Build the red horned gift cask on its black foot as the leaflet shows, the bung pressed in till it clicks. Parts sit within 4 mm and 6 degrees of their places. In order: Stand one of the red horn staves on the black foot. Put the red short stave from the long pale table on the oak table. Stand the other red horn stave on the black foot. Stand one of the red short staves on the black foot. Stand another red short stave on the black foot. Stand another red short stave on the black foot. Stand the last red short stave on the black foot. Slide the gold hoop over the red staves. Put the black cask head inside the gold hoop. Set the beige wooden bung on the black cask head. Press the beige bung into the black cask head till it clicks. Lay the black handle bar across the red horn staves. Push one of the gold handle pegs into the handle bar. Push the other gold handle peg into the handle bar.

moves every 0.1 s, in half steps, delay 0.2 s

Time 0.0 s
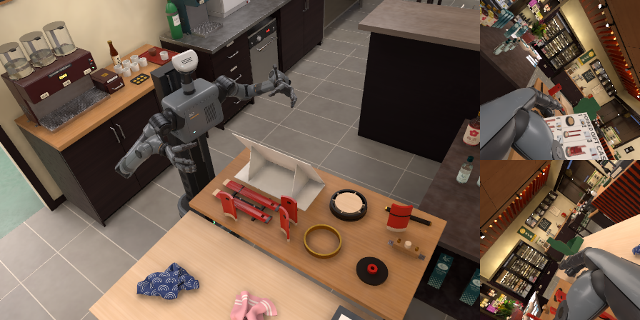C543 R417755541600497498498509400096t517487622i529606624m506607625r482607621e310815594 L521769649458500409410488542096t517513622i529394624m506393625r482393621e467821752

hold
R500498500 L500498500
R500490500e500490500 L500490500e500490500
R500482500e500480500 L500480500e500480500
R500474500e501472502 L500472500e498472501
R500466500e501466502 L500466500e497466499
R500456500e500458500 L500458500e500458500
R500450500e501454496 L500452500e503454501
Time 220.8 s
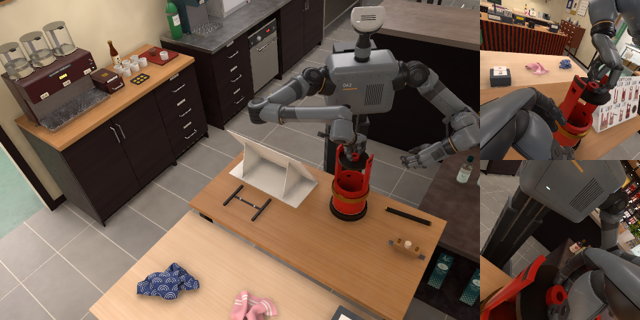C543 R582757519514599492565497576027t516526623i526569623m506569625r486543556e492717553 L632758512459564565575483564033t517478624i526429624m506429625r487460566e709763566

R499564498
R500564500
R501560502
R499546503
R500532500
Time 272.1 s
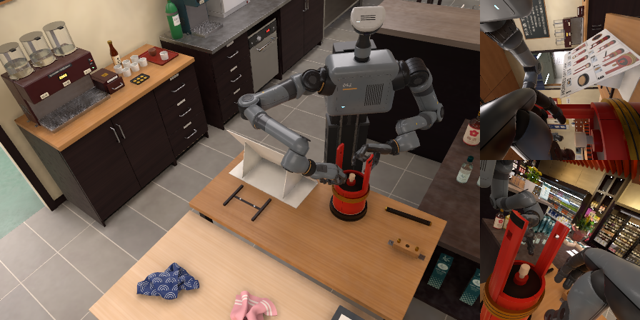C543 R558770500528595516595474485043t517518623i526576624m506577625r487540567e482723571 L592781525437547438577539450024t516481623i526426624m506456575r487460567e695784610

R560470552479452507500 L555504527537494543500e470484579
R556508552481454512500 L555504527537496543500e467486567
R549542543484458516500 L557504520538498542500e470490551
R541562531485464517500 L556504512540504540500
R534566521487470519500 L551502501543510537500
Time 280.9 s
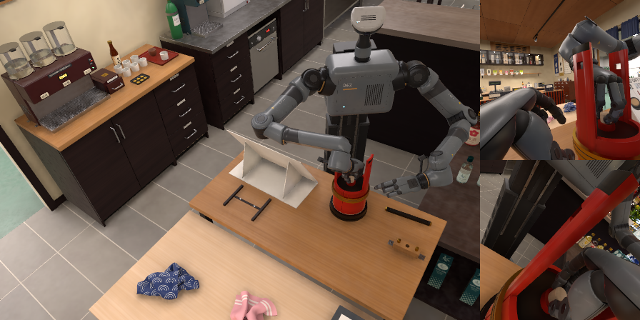C543 R582789518509600501572493569014t517531623i525561624m506560624r487542556e494737554 L608791500431566529569548554024t516481623i526426624m506456575r487460567e709767570

hold
Lt500501501i500498501m500500501
Lt500508501i501490502m500499511
Lt500519501i502479501m500485534
Lt501526499i502476499m500463545
Lt501524497i502479497m500443536
Li501488497m500458517
Lm500474501
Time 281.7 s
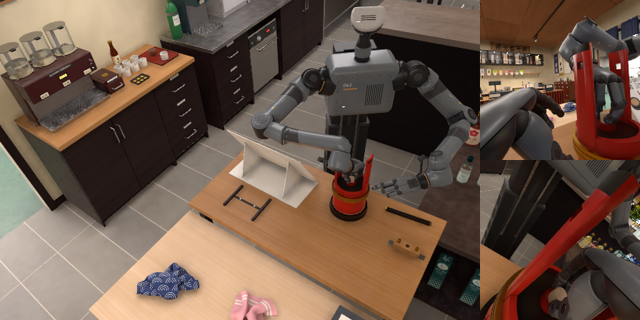C543 R582789518509600501572493569014t517531623i525561624m506560624r487542556e494737554 L608791500431566529569548554058t516499625i528406626m506443609r487460567e709767570

Lm500488499
Li500499500
hold
hold
hold
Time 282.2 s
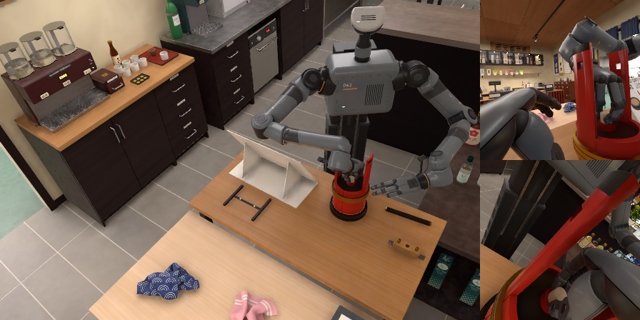C543 R582789518509600501572493569014t517531623i525561624m506560624r487542556e494737554 L608791500431566529569548554096t517513622i529394623m506394625r487460567e709767570

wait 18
Rt502517494i499491497m500492496 L524500497500494487500t500487502i499510501m500505500
Rt500501500i500499500m500499500 L548504493500488475500t500482502i499515501m500511500
Rt500499500i500501500m500501500 L563518493499486471500t500483502i499514501m500511500
Rt500499500i500502500m500501500 L567532494499484471500t500487500i499512500m500511500
Rt500499500i500502500m500502500 L572542494499482471500t500487500i499512500m500512500
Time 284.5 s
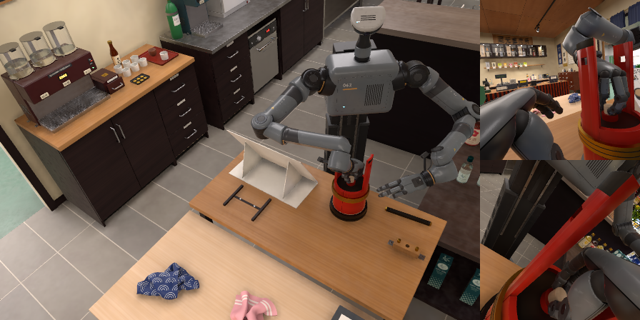C543 R582789518509600501572493569017t517529623i525562625m506561624r487542556e494737554 L615792499438574526571540558080t517500624i528406625m506401625r487460567e713762571

R498498501t500498500i500503500m500503500 L577546493499482471500t500492500i499511500m500512500e532456521
R498482501t500492500i501509500m500510500r500499504 L583548491502482472500t500494500i499506500m500512500e529456520
R498462501t500489500i501511500m500514500r500499505 L587546490502482472500t500497500i500505500m500511500
R497446499t500492500i501509500m500511500r500500506 L588540487499480471500i500504500m500505500
R492434496m500505500r500499506 L588534485502480472500t500497500m500504500
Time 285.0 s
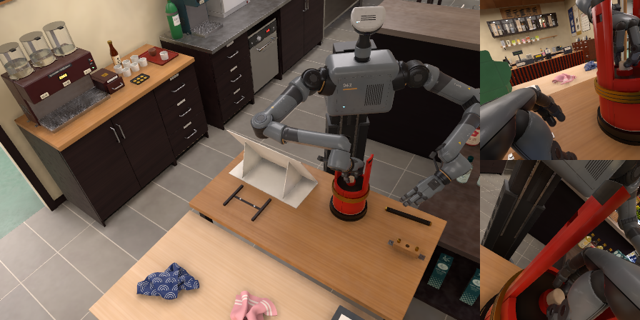C543 R582787518509600501572493569025t517525623i525567625m506566625r487542557e494737555 L635803496455587517569522569051t517486624i526421625m506417625r487460567e723750577

R484420495r500499505e493460498 L579526484502480472500t500499500i500501500
R477408493e490452501 L570522482502482472500t500495499i500503499m500504499r500500499
R470404491505508503500 L553528481502486479500t499500500i500501500m500501500r500499500
R468404491510518505500r500500501 L534534483500492485500t500499500r500500501
R467406487516530510500 L517522488500496492500m500499500r500500501
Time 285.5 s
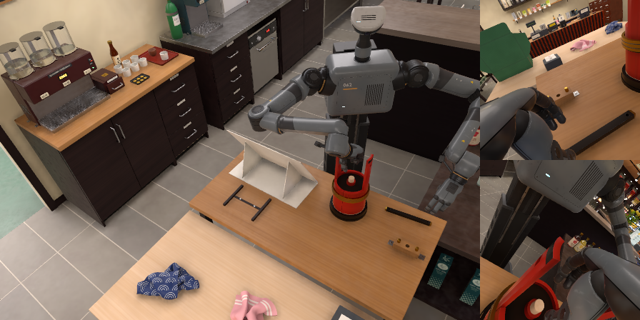C543 R578767517509600500572493569043t517517623i526576625m506577625r487540566e492727555 L659812492476596512558504581041t517482624i526425625m506425625r487460567e727742580

R466408485519538513500 Li500499500
R462408485521544514500e490450516
R459408482525548513500e493448513
R457414478527548513500
R456426474529548514500
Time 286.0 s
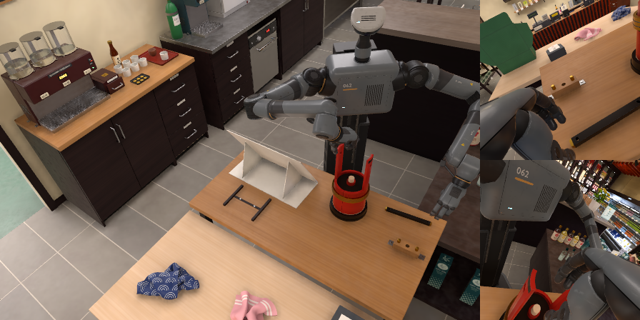C543 R568741514502599513590493543043t517517623i526576625m506577625r487540567e489715558 L664817489483598512555500583040t517482624i526425625m506425624r487460567e726744579

R459446469532548515500
R462462466531548513500
R467480462533546513500
R469496461534544515500
R475516460534544516500
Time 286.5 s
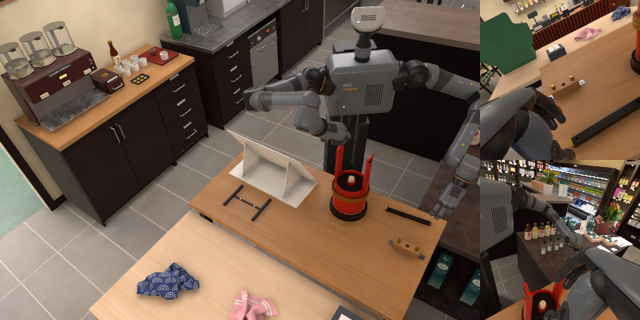C543 R556722507504590543600500491043t517517623i526576625m506576625r487540567e489707559 L664817489483598512555500583040t517481624i526425625m506425624r487460567e726744579

R479532459534544516500
R483548459536544516500e508506487
R485562459536542516500e511508482
R489572459537540518500
R494580460537540518500
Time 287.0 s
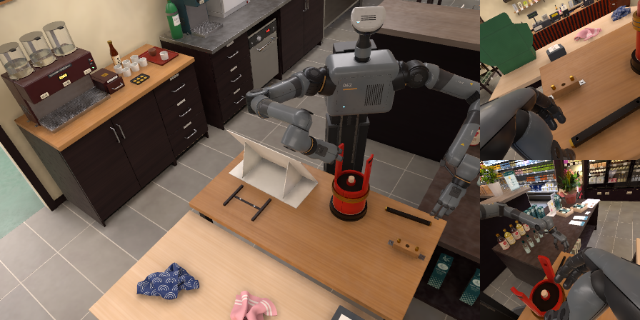C543 R550729496516571568586524455043t517517623i526576625m506577625r487540567e491707556 L664817489483598512555500583040t517481624i526425625m506425624r487460567e726744579

R496582461535540518500
R497582465536540520500
R499574471535538518500
R501562477531534518500
R500550481526530517500
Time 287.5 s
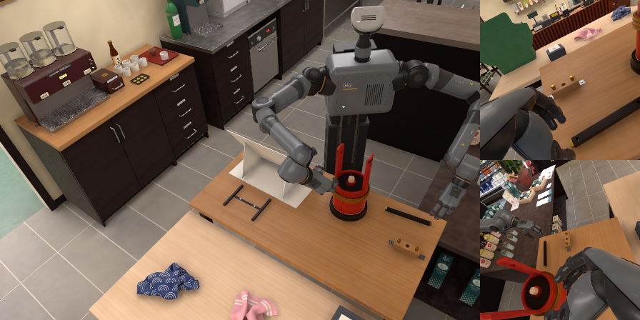C543 R549748487533550580562553442043t517517623i526576625m506577625r487540567e496714549 L664817489483598512555500583040t517481624i526425625m506425624r487460567e726744579

R500538485523526514500e511506488
R500522492513516508500e506500494
Re502496499
hold
hold
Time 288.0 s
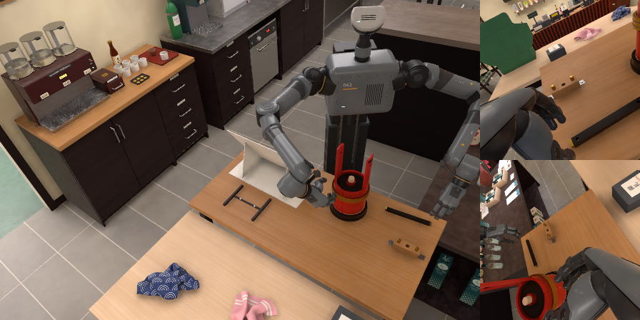C543 R550760482548536580538574444043t517517623i526576625m506577625r487540567e500717545 L664817489483598512555500583040t517481624i526425625m506425624r487460567e726743579

L484532495
L472560490500498500500
L475562493
L485552498
L492540502
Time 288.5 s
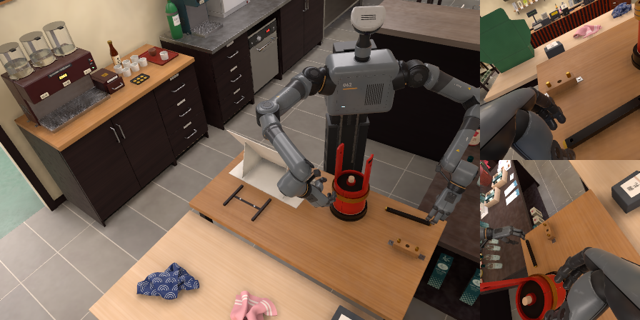C543 R550760482548536580538573444043t517517623i526576625m506577625r487540567e500717545 L661824488483598512555500584040t517481624i526425625m506425624r487460567e723749577

L497530503
L499516503
hold
hold
hold
